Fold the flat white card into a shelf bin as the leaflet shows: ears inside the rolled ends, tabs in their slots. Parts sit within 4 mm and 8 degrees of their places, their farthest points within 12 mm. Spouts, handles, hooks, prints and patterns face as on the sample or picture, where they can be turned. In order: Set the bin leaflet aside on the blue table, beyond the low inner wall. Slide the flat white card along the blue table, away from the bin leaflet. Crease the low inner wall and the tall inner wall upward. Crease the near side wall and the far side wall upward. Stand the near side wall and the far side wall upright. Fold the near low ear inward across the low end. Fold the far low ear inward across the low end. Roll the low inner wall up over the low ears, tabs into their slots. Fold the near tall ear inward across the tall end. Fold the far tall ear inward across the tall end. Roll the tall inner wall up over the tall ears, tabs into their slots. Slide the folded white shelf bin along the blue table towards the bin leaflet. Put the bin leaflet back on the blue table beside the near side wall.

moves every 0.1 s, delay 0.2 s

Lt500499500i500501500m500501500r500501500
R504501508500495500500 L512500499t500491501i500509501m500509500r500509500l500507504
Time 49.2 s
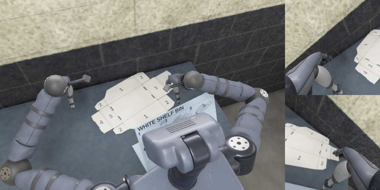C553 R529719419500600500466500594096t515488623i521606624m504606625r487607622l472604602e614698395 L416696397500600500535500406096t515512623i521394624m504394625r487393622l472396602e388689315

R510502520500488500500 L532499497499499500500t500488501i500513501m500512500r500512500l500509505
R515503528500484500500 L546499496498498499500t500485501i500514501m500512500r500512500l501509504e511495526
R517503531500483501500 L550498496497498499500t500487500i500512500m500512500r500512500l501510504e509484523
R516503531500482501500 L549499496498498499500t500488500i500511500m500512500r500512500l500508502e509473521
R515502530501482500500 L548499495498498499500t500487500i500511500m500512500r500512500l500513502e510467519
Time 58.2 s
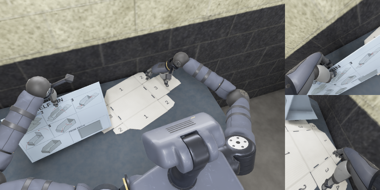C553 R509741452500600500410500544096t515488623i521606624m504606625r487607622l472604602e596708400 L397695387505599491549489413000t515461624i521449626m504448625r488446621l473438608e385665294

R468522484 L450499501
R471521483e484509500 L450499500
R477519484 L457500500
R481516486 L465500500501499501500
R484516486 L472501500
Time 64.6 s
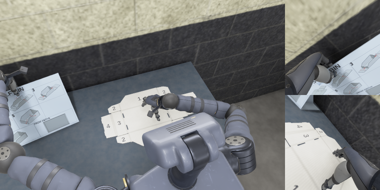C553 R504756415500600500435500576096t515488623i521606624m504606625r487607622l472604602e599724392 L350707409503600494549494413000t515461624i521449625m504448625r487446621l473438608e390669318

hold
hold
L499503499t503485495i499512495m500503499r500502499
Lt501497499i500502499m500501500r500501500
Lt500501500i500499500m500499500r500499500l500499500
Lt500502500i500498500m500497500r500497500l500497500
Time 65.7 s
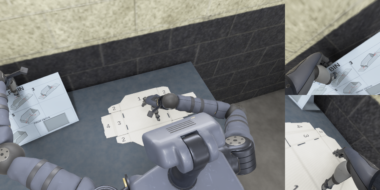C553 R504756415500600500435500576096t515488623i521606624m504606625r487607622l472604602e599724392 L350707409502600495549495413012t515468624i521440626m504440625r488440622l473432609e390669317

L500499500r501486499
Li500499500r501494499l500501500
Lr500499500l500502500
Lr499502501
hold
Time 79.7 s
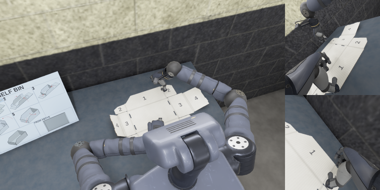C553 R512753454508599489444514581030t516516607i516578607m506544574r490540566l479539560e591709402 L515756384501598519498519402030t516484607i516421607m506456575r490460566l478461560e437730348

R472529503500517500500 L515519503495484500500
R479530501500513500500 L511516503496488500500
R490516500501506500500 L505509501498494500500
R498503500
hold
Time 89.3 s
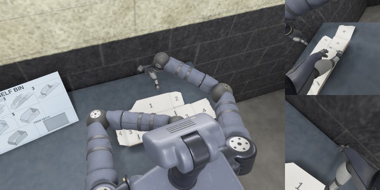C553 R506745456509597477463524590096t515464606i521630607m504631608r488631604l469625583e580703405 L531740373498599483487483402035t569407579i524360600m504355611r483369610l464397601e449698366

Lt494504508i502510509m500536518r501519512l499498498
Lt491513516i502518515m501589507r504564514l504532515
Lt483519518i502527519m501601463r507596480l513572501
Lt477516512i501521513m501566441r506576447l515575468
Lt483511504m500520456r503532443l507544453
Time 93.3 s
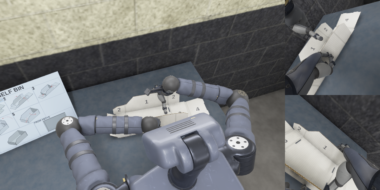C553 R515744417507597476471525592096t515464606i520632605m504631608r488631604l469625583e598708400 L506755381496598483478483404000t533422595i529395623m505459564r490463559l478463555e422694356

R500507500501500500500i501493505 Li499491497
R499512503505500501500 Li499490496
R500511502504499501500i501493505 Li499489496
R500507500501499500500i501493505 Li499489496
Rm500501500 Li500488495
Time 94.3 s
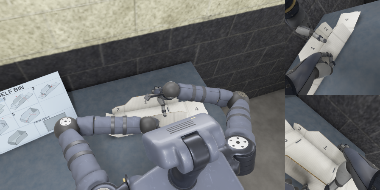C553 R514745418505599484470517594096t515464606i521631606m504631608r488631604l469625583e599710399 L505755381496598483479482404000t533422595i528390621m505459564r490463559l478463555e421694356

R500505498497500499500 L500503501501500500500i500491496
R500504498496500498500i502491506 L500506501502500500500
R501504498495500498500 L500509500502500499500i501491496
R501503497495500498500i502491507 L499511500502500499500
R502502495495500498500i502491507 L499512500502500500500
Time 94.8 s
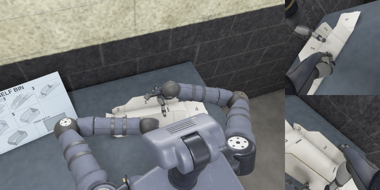C553 R514745417505598482471519594096t515464606i521630606m504631608r488631604l469625583e598709399 L505756381497599485478485404000t533422595i528387620m505459564r490463559l478463555e421695355

R502501493494499498500 L499512500502500500500i501497498
R504501491492497497500i501490506 L499510500i501499499
R505502488491496497500 L498509500
R506503487490495496500 Li500499499
R506502488490495496500i500494504
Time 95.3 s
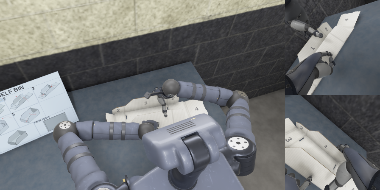C553 R516743413508596475470527591096t515464606i522627609m504631608r488631604l469625583e598709399 L505759381498600491477491403000t533422595i530384619m505459564r490463559l478463555e419698353

R506503488492495497500i500495503
R505505489493497497500i500497502 Li498500500
R502505495496500498500 Li498501501
R498503502500503500500i499499501 Li498502501
R495503510504506501500i499500500 Li498503502
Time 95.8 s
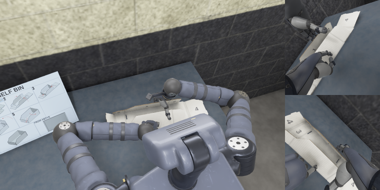C553 R518743407513593466466536587096t515464606i522625610m504631608r488631604l469625583e599709399 L505760381498600491477491403000t533422595i531384618m505459564r490463559l478463555e419698353

R492504516507508502500i500501500e496499502
R490507517510509503500i500501500 Li498502502
R490509515511509503500i500501500 Li498503502
R494508509507506502500 Li498503501
R497505504i501499500
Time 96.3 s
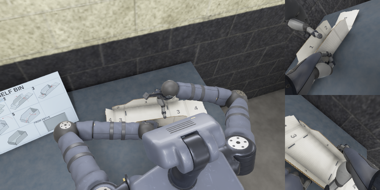C553 R514745415505598479477521595096t515464606i521629608m504631608r488631604l469625583e596709400 L504761381497599489478488403000t533422595i528390622m505459564r490463559l478463555e420698354

Ri501499500 Li501500500
hold
Li501499499
Ri501499501
R500503499501502500500
R500505497503504500500 Lr500499500
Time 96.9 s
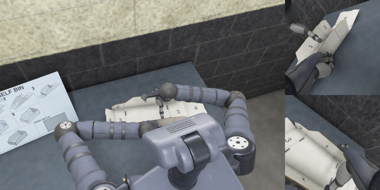C553 R513746416504598482479519596096t515464606i521630607m504631608r488631604l469625583e596710400 L504761381497599488478488403000t533422595i528392622m505459564r490463559l478463555e420698354

R500506496504504500500
R501507498503502500500 Li501499500
R501507499503500500500i500497503
R501507499503500500500 Li501498500r500501500
R501508500502500500500i499495503 Li500499500
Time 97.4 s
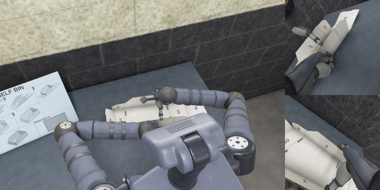C553 R512748415502599488483513598096t515464606i522632605m504631608r488631604l469625583e596712399 L504761381497599488478488403000t533422595i529391621m505459564r490462559l478463555e420698354

R501509502501500500500i499495504
R501509506i499495503
R500509508
R500509507t500502502
Rt500502503i500496503
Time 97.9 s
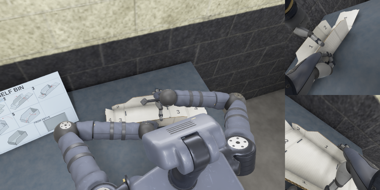C553 R512748416501600490483510598096t515462605i521630607m504631608r488631604l469625583e596712399 L504761380497599489478488403000t533422595i529390622m505459564r490463559l478463555e420698354

Rt500502503
hold
Rt499503503
R502509500 L493492497499505500500
R502509498 L485482492497512501500
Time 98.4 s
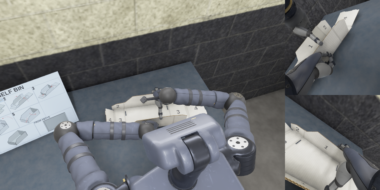C553 R512748418501599489483511598096t515463605i521630606m504631608r488631604l469625583e596712399 L504761380497599488478488403000t533422595i529390622m505459564r490463559l478463555e420698354

R502510497t499503504 L479479490497516501500
R502510497502500499500i499496504 L477483491498518500500e473476480
Rt500504504 L475488493499518500500
L473492495500517500500
L471495496500517500500
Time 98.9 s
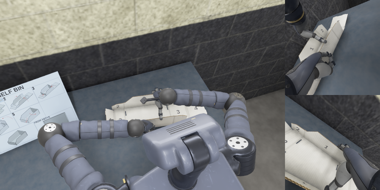C553 R512748417501599490483510598096t515463606i521631607m504631608r488631604l469625583e596712399 L494752376492599487452485413000t533422595i529390622m505459564r490463559l478463555e407688345

Rt499504504 L470497497500517499500
Ri500494503 L467498498501517499500
L465499499501517499500
Ri500495503 L461500501501517499500
L457502503501517498500
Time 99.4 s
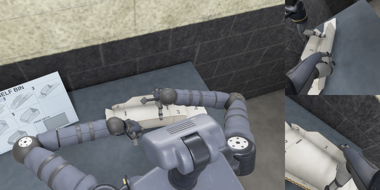C553 R512748417501599490483510598096t515463605i521629607m504631608r488631604l469625583e596712399 L477750373490599492428487432000t533422595i529390622m505459564r490463559l478463555e393683327

L454504506501517498500
Rt499505504 L452507508501515498500
Ri500497503 L454511514501512499500
R502510500 L459515520500510500500e498504495
L473512523499507500500
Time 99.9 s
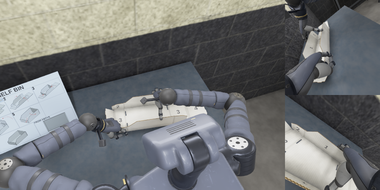C553 R512748417501599490483510598096t515463605i521629607m504631608r488631604l469625583e596712399 L453753376492600496412491453000t533422595i529390622m505459564r490463559l478463555e387684310

L487505524499504500500
L497501528498503499500
L502501534497504499500
Ri500495503 L510501536496504499500
L518501534495504499500
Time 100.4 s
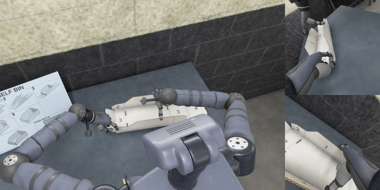C553 R512748416501600490483510598096t515463605i521630607m504631608r488631604l469625583e596712399 L446756390494600494408492462000t533422595i530391622m505459564r490463559l478463555e390686320

Rt500505505 L527501527495505499500e522502537
L532501518496505499500i499499499e521500532
L533501507496504499500i499499499
L531502497496504498500i499498499
L526502490496504498500
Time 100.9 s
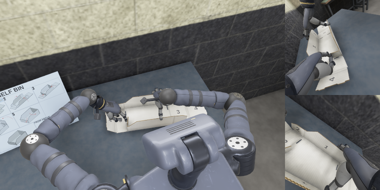C553 R512748417501599490483510598096t515463605i521629607m504631608r488631604l469625583e596712399 L459756401495599486405491471000t533422595i529392622m505459564r490463559l478463555e401688337

L520501486496504499500
Ri499497503 L513501488
Ri499497502 L505500493
Rt499506505 L494490506i501498499
L485479518500500500500i503498499e501488502
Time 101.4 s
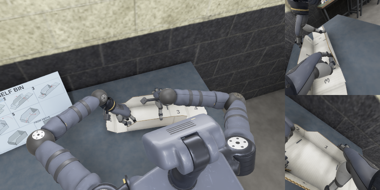C553 R512748417501599490483510598096t515463605i521630607m504631608r488631604l469625583e596712399 L469756395496598482403491476000t533422595i526391622m505459564r490463559l478463555e402689339

Ri500497503 L475478526504495501500i503498500
L469487527507490502500i501500500
L466494526508488503500i500501501
L467497528508488503500
Rt499506505i500495503 L469499531507489503500e499497499
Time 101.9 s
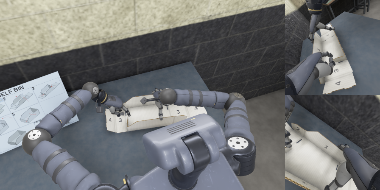C553 R512748417501599490483510598096t515463605i521631607m504631608r488631604l469625583e596712399 L456748407495599489407491464000t533422595i529389621m505459564r490463559l478463555e400684337

L471501533505490503500e504498505
L473505537503494502500e512505515
L476511538e519512521
L485518524e515512516
L496521504
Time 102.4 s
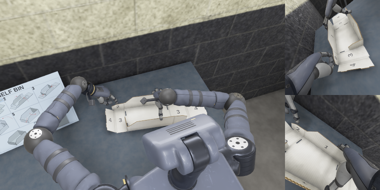C553 R512748416501599490483510598096t515463605i521629607m504631608r488631604l469625583e596712399 L440750424492600496413491451000t533422595i529390622m505459564r490463559l478463555e404686342

L501517487500499500500
L503507480500498500500
L507502474500497500500
L513501470500495500500i500499499
L521501470500493500500e485488481
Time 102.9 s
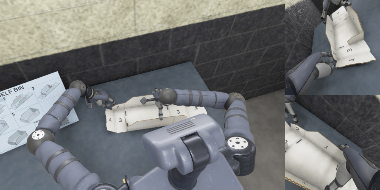C553 R512748417501599490483510598096t515463605i521629607m504631608r488631604l469625583e596712399 L440756419492600496415491449000t533422595i529390622m505459564r490463559l478463555e401688337

Ri500497503 L529501475500493500500i501500500
L534501485499493500500i501502500
L537500496499493500500
L535500507500493500500
L531501515500493500500i501500500
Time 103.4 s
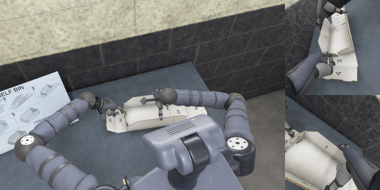C553 R512748416501599490483510598096t515463605i521630607m504631608r488631604l469625583e596712399 L455756408493600495422491438000t533422595i528392621m505459564r490463559l478463555e398683334

L523501521500494500500i500501500e517496521
L515500523500495499500e516498519
L507500518500496500500
Ri500495503 L502500509500498500500i500498500
L494490495500501500500
